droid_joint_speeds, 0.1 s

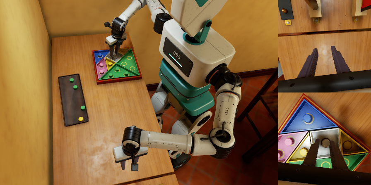R joints 95 113 -110 138 -112 84 -73, 229 -462 55, 3 -17 -99, -98 -19 0, 30. L joints 97 40 -100 81 -84 85 -64, 540 250 118, 0 0 -100, 97 -24 0, 40. Torso joints 370. Base. Camera 763 541 1096, -38 -49 -79, -84 53 8

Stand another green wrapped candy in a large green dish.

[0.33, -0.74, -0.01, -0.39, 0.30, 0.21, 0.29, 0.72, 0.01, 0.02, 0.00, 0.03, 0.00, 0.00, 0.01, 0.69, 0.001, 0.000, 0.000, 0.00]
